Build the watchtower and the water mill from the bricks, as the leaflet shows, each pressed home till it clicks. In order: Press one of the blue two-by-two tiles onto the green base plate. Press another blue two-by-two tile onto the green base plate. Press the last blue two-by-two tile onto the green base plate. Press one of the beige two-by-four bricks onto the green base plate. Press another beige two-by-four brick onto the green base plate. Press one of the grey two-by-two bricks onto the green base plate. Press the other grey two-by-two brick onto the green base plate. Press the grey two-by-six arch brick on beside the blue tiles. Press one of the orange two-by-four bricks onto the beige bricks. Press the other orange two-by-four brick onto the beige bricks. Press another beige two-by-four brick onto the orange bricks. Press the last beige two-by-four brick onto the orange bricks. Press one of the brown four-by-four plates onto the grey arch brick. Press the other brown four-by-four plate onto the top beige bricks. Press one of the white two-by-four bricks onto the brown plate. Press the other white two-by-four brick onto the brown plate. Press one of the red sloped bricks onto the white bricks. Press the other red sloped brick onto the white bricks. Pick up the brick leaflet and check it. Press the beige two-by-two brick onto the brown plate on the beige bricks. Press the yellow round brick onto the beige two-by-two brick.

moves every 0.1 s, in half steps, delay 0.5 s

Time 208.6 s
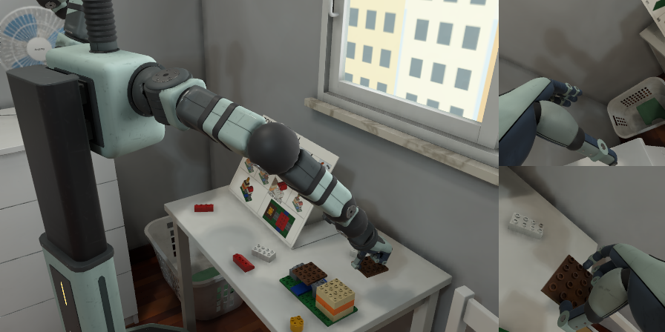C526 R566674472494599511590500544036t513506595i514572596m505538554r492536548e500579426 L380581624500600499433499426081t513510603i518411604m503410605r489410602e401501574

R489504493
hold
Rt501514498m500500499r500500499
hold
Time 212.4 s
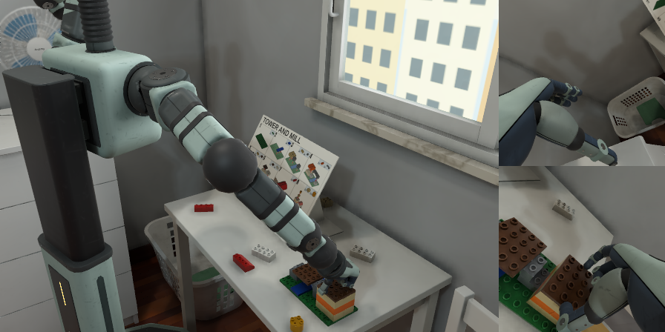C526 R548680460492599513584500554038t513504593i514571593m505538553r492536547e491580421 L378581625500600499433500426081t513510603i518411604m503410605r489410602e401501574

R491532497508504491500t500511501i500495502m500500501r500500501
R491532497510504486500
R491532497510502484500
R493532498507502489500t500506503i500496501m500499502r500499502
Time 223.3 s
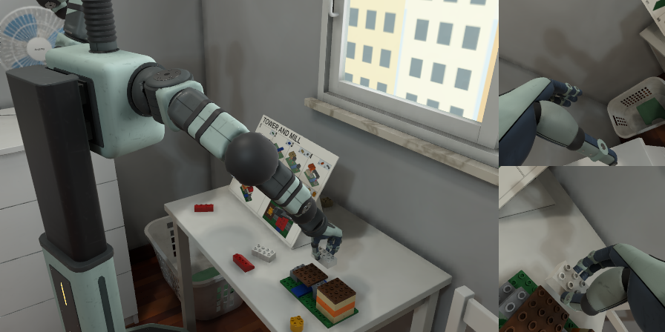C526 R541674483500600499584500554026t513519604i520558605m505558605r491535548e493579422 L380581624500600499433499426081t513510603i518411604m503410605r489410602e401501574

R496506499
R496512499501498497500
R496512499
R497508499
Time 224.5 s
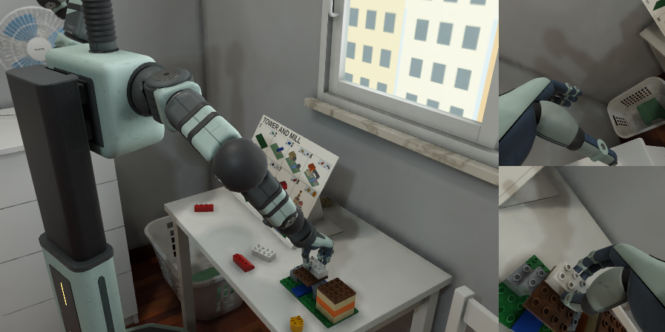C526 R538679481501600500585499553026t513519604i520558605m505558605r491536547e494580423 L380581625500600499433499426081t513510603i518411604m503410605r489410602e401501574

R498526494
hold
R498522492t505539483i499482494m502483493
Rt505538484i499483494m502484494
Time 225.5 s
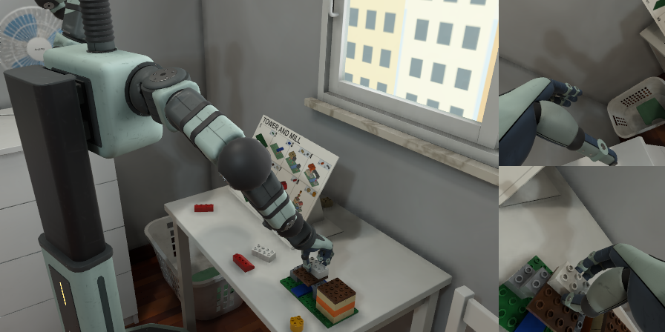C526 R538681482502600500585498553025t512518604i519556604m503556604r491536547e497581425 L379581624500600499433500426081t513510603i518411604m503410605r489410602e401501575

R497494497t500498500i500503500m500503500
R497488499t500494500i500507500m501507500r500499502
R498482501i501509500m502509500r500498505
R498480501t501498500i501506500m502506500r500498506
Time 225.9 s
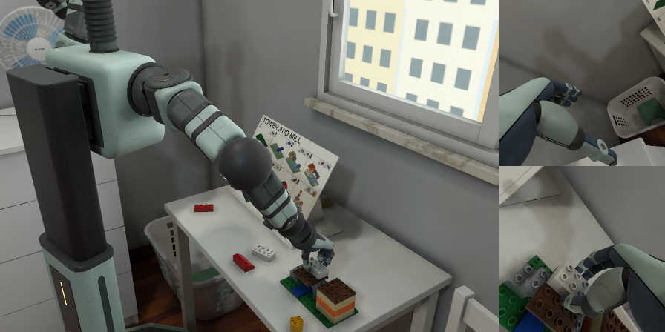C526 R538681481501600500584499554029t512515604i518557605m502557604r491536547e496581424 L380581625500600499433499426081t513510603i518411604m503410605r489410602e401501574

R497480499i501502500m502502500r500498506
R499478484499500503500r500499504
R500476473t500501500r500500503
R500484479m501500501
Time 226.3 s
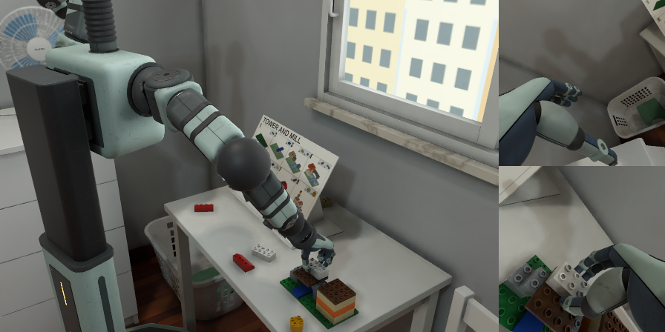C526 R538679481501600500585499553037t512512604i518562605m502562604r491536547e494580423 L380581625500600499433499426081t513510603i518411604m503410605r489410602e401501574

R500494492501500502500
Rt500501500
hold
Rt500502501i501499501m500498500
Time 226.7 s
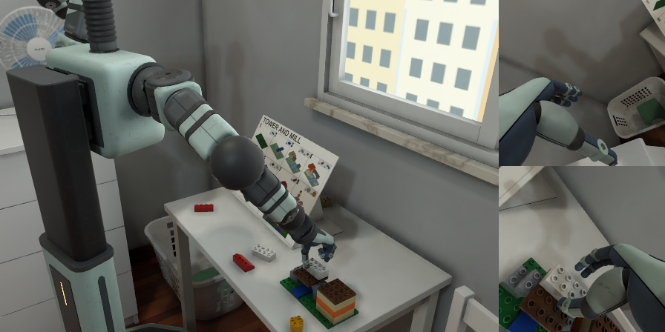C526 R538675479500600499585500553042t513511604i519566605m504566604r491534554e490577420 L380581625500600499433499426081t513510603i518411604m503410605r489410602e401501574

Rt500505501i501496501m500495500
Rt500505500i500495500m500495500
Rt500505500i500494500m500495500
Rt500505500i500493500m500495500
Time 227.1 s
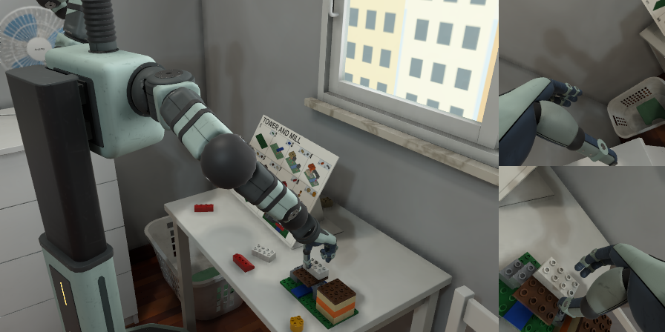C526 R539674477499600500585501553041t513512604i519566605m505566605r491534555e489577420 L380581624500600499433499426081t513510603i518411604m503410605r489410602e401501574

Rt500504500i500494500m500495500
Rt500504500i500493500m500495500
Rt500505500i500493500m500494500
Rt500505500i500494500m500495500
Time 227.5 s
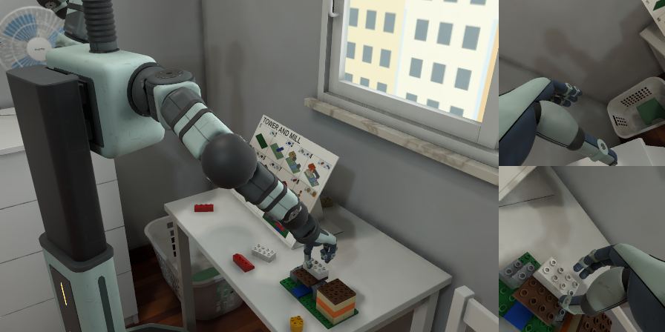C526 R539674477499600499585501553033t513516605i520562606m505561605r491534555e489577420 L380581624500600499433499426081t513510603i518411604m503410605r489410602e401501574

Rt500505500i500494500m500494500
Rt500505500m500495500
Rt500505500
Rm500499500
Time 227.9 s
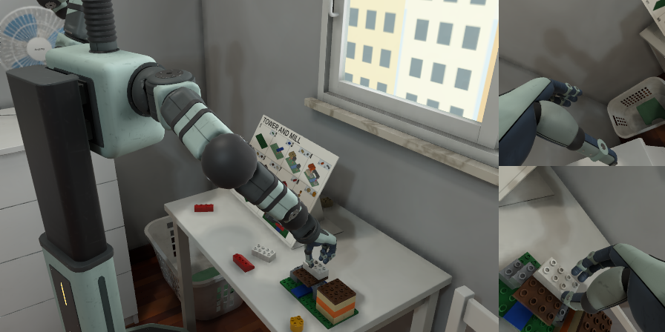C526 R539674477499600499585501553022t513521605i520554606m505556605r491534555e489577420 L380581625500600499433499426081t513510603i518411604m503410605r489410602e401501574

Rt500506498i499497498m500497498
R498500501t500502500i500500499m500499500
R498512501i500501500
R498524501
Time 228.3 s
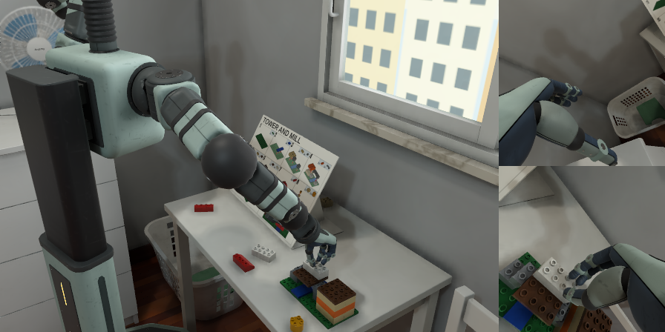C526 R539674477499600499585501553009t513527605i520548606m505549606r491534555e489577420 L380581625500600499433499426081t513510603i518411604m503410605r489410602e401501574

R498524501
R495520497
R494520495m500503501
Rt500501500i501504502m500503501
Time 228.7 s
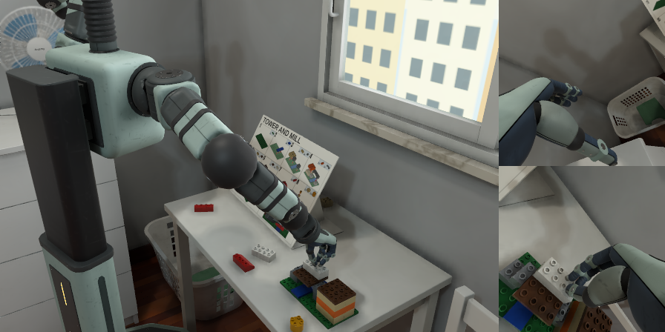C526 R539674477499600500585501553003t513531604i520546605m505547605r491534555e490577420 L380581625500600499433499426081t513510603i518411604m503410605r489410602e401501574

Ri501505502m500504501
Rt500502499i502506502
R492514496i502507502
R492498496i502507502
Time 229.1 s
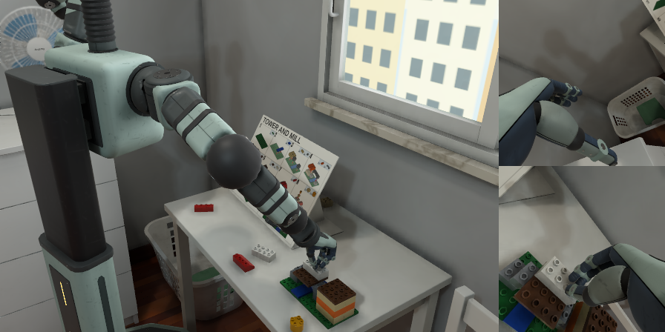C526 R539677477501600500585499553002t512530605i519544604m505546605r491534555e492578421 L379581625500600499433499426081t513510603i518411604m503410605r489410602e401501575

R493480498i502507503m501503502
R498478501m500500501
Rt500499501i500498500m500499500
Ri499496498m500498499
hold
Rt500499500i499499499m500500499
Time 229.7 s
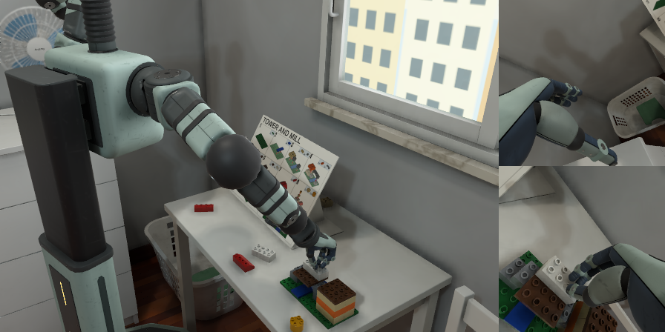C526 R538676477499600500585501553005t513532604i520549606m505549605r491534555e490577420 L380581624500600499433499426081t513510603i518411604m503410605r489410602e401501574

R497496499t500495500i500504500m500504500
R496494501t500492500i500508500m500508500
R488490510499496498500t500489500i500511500m500511500
R479486521499490498500t500489500i500512500m500511500
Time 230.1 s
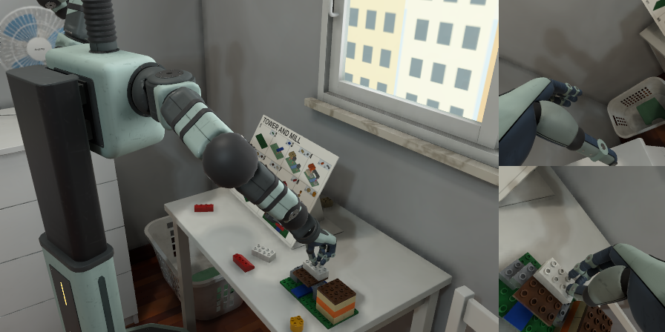C526 R538674477499600500585501553004t512531605i520548605m505548605r491534555e490577420 L380581625500600499433499426081t513510603i518411604m503410605r489410602e401501574

R470494530500474500500t500488500i500512500m500512500
R465506534500458500500t500488500i500511500m500512500
R465512536500450500500t500488500i500511500m500512500
R469512535500448500500t500488500i500511500m500511500
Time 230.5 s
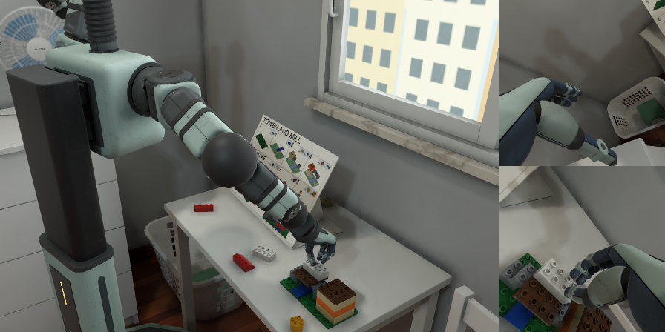C526 R538673478499600499584501554018t512524605i520554605m505555605r491534555e489576420 L380581624500600499433499426081t513510603i518411604m503410605r489410602e401501574

R470510532500446500500t500488500i500512500m500511500
R472512530500446500500t500488500i500512500m500511500
R471512528502448499500t500490500i500509500m500509500
R473510527502448499500
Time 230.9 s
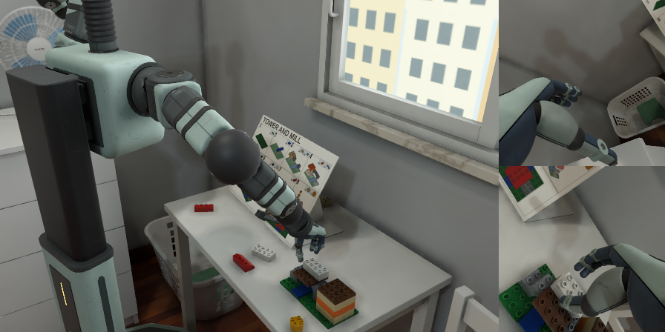C526 R531673485499600499566501575045t512511605i520568605m505569605r491534555e492575421 L380581625500600499433499426081t513510603i518411604m503410605r489410602e401501574

R473510527500446500500
R473510527499446498500
R473510527499448498500
R473510527500448500500
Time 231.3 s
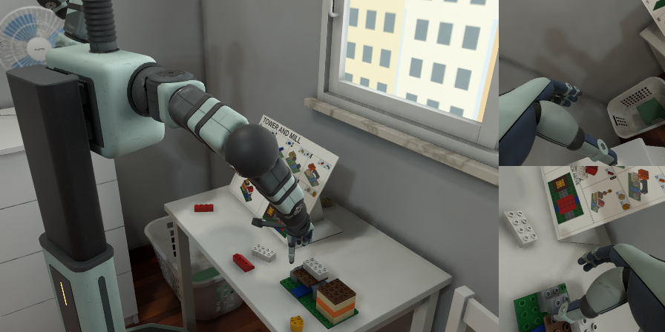C526 R526676492500600500532501595074t512496605i520583605m506582605r491534555e500575426 L380581625500600499433499426081t513510603i518411604m503410605r489410602e401501574

R473510527500446500500
R471512528500446500500
R470512530500448500500
R468512531500448500500
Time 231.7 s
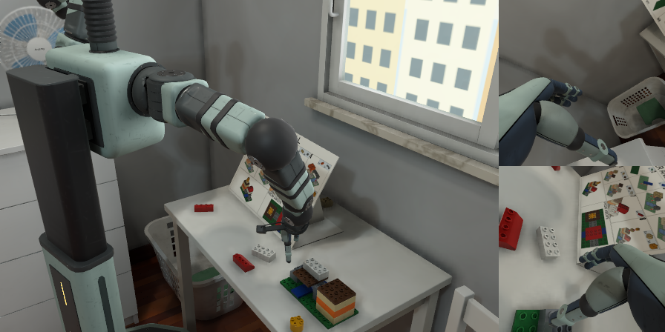C526 R520679498500600500492500600078t512494604i520585605m506584605r491534555e509575434 L380581625500600499433499426081t513510603i518411604m503410605r489410602e401501574

R468512533499448498500
R468514533499452498500
R472512530500462500500
R476508522500472500500
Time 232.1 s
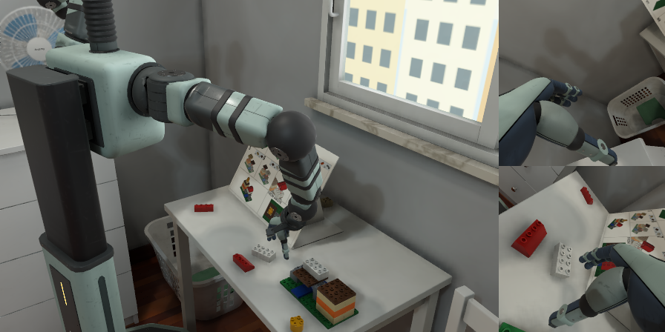C526 R515682504500600500453500589078t512494604i520585605m506584605r491534555e518576445 L380581625500600499433499426081t513510603i518411604m503410605r489410602e401501574

R487504510500486500500
R494500502
hold
hold
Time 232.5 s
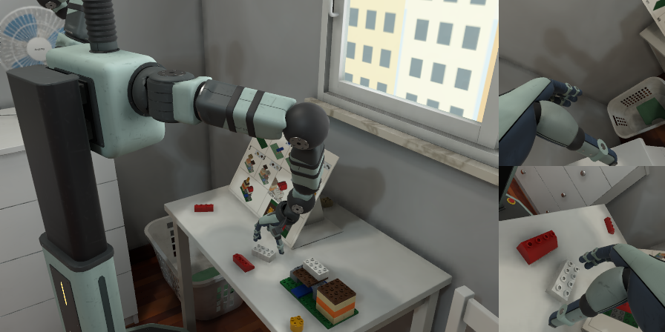C526 R509685511500600500426500567078t512494604i520585605m506584605r491534555e526577461 L380581625500600499433499426081t513510603i518411604m503410605r489410602e401501574

R495514504t501502500i500498500m500498500
R492528507t501505500i500495500m500495500
R495532504499498498500
R498526501t500505500i500496500m500495500
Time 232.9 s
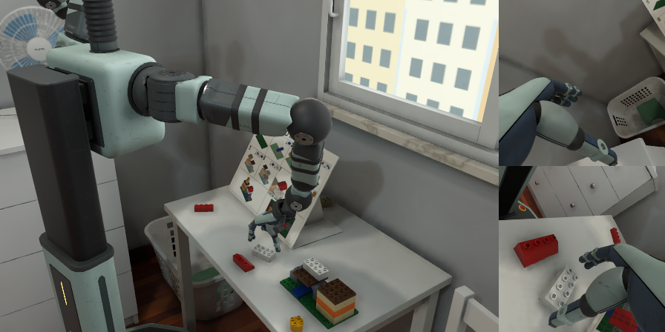C526 R507685513500600500422500562078t512494604i520585605m506584605r491534555e527577464 L380581625500600499433499426081t513510603i518411604m503410605r489410602e401501574

R497516499500500500500t500505500i500496500m500495500
R497508499t500505500i500496500m500495500
Rt500505500i500496500m500495500
R498500501t499500500i500496500m499500500
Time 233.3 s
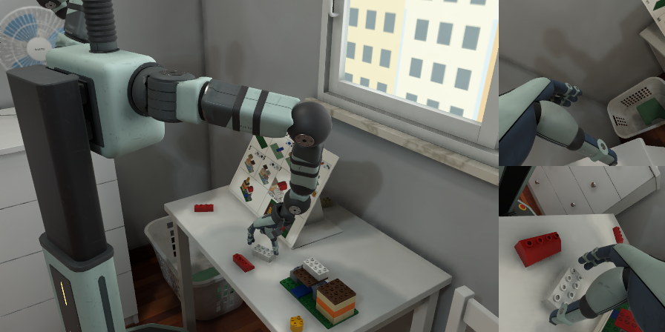C526 R506690514500600500421500562070t513498605i520580606m506581605r491534555e528580468 L380581625500600499433499426081t513510603i518411604m503410605r489410602e401501574

Rt500504500i500499500m500498500
Rt500513500i499496500m500495499r500500498
Rt501521499i499492500m500491499
Rt501522499i499490500m500490499r500500497
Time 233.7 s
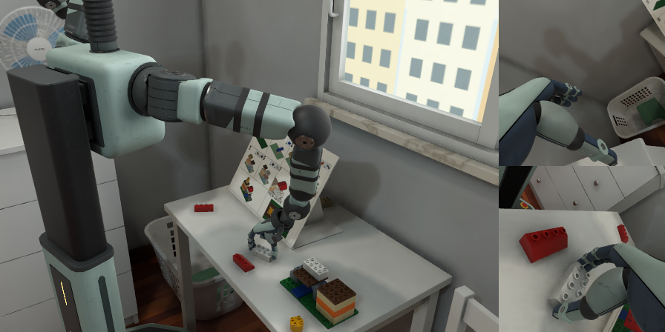C526 R506693514500600500421500562061t513502604i520576605m505576605r491534555e528582470 L380581625500600499433499426081t513510603i518411604m503410605r489410602e401501574

R497496499t501522498i500489500m500488499
R497482499r500500498
R499464498500502500500r500500498
R501438496500508500500i499489500r500500498
R506420486499512498500
R520422462499516498500r500501498
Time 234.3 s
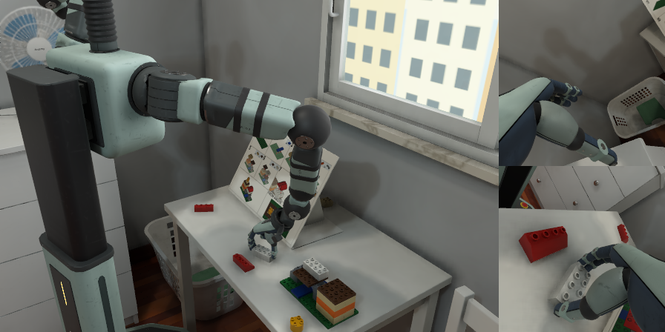C526 R506693514500600500421500562058t513504605i520575605m505575605r491534553e528581470 L380581625500600499433499426081t513510603i518411604m503410605r489410602e401501574

R533436439500518500500
R544462426500520500500
R549486416500520500500r500501498
R552498412500520500500
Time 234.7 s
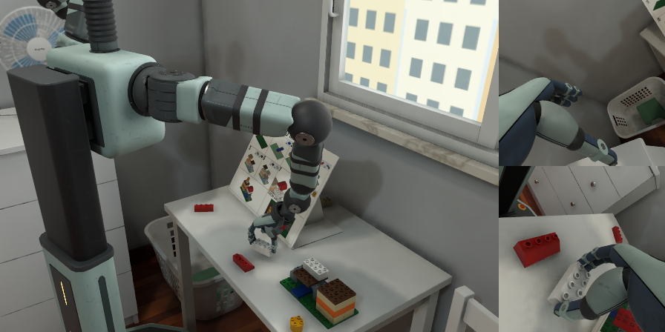C526 R507683513500600500424500565058t513504605i520575605m506575605r491534551e526574460 L380581625500600499433499426081t513510603i518411604m503410605r489410602e401501574

R555500414499520498500e454512454
R550504419499518498500
R546512425497514499500
R532520448499510498500
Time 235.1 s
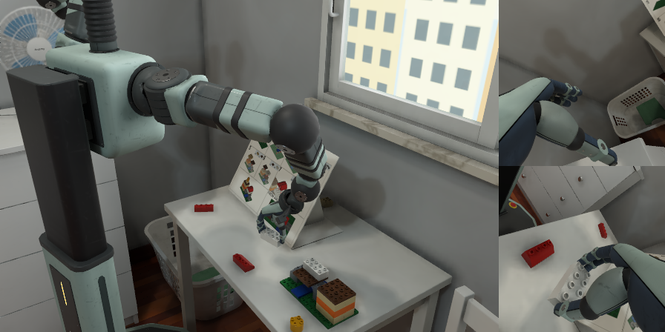C526 R515672500501600500433501575058t513505605i520575605m506575605r491535549e513575438 L380581624500600499433499426081t513510603i518411604m503410605r489410602e401501574

R514524472
R503516491
R499506498
hold
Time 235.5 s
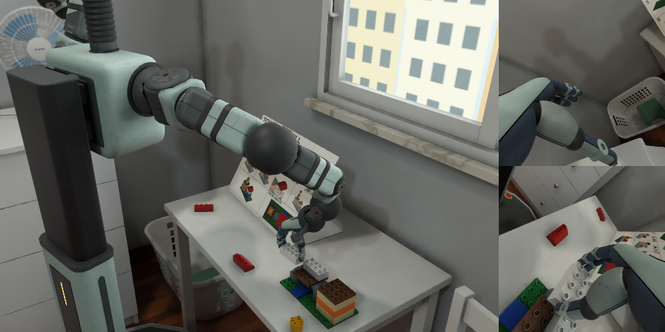C526 R526672481501600500445501583058t513505605i520575605m506575605r491536547e506577431 L380581625500600499433499426081t513510603i518411604m503410605r489410602e401501575

hold
R500500500500500500500
R504504499
R504504501501500502500
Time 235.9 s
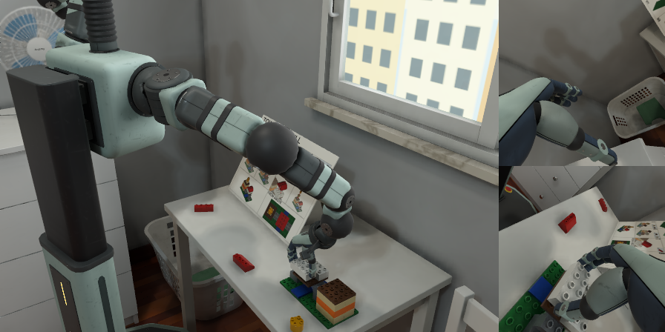C526 R529677475502600500447501585058t513504605i520575605m506575605r491536547e507577432 L380581625500600499433499426081t513510603i518411604m503410605r489410602e401501575

R503504501
R502506499
R497506499
R496504499
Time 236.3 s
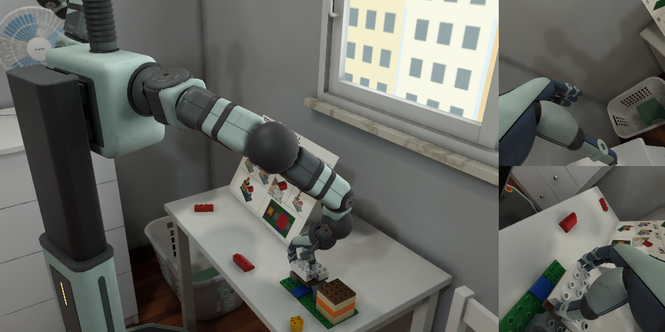C526 R530677475502600499447501585058t513504605i520575605m506575605r491536547e508577433 L380581624500600499433499426081t513510603i518411604m503410605r489410602e401501574

Rt502522498m499488498
R498500501
hold
Rt503527497i499487500m499487498
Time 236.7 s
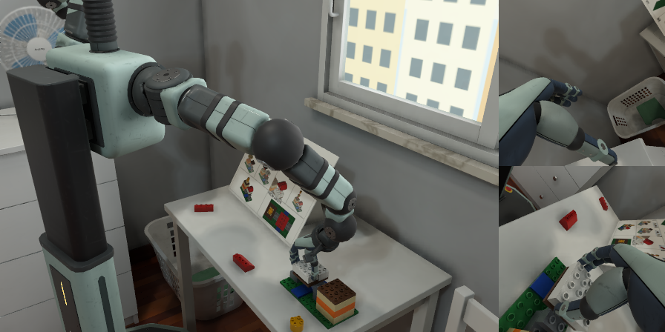C526 R531679475501600500447501585058t513504605i520575605m506575605r491536547e510576435 L380581625500600499433499426081t513510603i518411604m503410605r489410602e401501575

R498508501t504540491i499480498m499480496
R498518501t504544488i499478497m499478495
R497524499t504545487i499478497
R499526498t503545488m500479496
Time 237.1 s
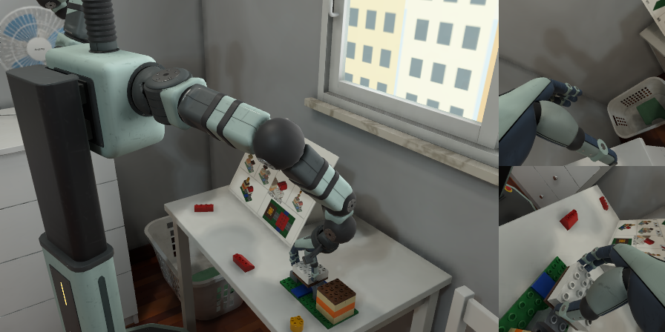C526 R531679475501600500447501585058t513504604i520575605m505575605r491536547e511576435 L380581625500600499433499426081t513510603i518411604m503410605r489410602e401501574

Rt503543489i498481498m500481496
R499516496498500501500t502539492i498483499m500483498
Rt502535494i498485499m500485498
Rt501531496i499487500m500487499
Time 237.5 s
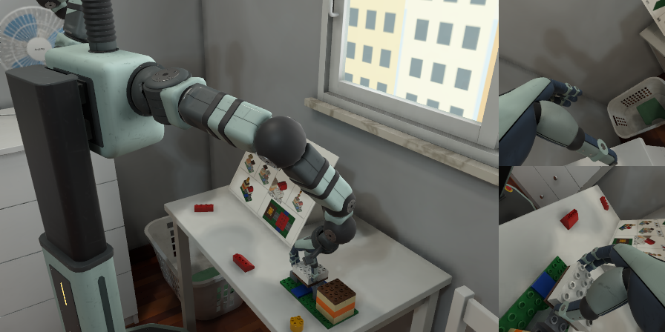C526 R531680476501600500447501585057t513504604i520573605m505573604r491536547e513575438 L379581624500600499433499426081t513510603i518411604m503410605r489410602e401501575

R499508496t501523498i499491500m500490499
R499502496t500508500i500497500m500497500
R497494497t500499500i500499500m500499500
R497494497i500500499m499500500
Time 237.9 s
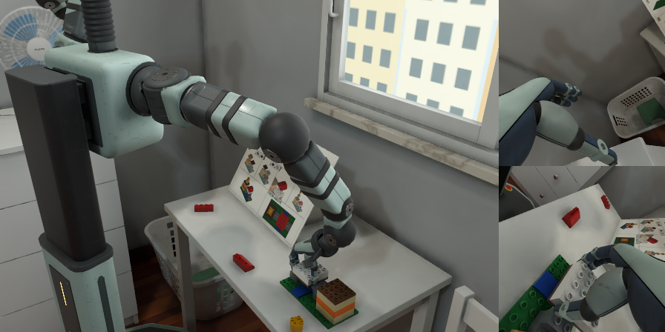C526 R531682476501600500447500585057t513503604i520573605m505573604r491536547e514575439 L379581625500600499433499426081t513510603i518411604m503410605r489410602e401501575

R497494499t500499500i500501500m499500500
R498492501m500501500
R496492501t500498500i500503501m500503500
R496488501t500495500i500505500m501507500r500499502
